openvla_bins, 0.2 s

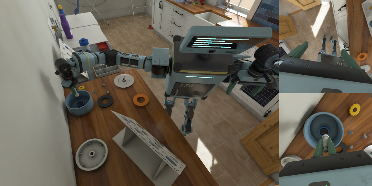R -443 -15 986, 1 69 73, 16 -72 68, 15. L 499 -1 707, 1 68 74, -100 -6 7, 110. Base. Camera 868, -1 -68 -73

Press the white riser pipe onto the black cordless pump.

128 149 145 128 128 128 1 128 128 128 128 128 128 255 128 128 128
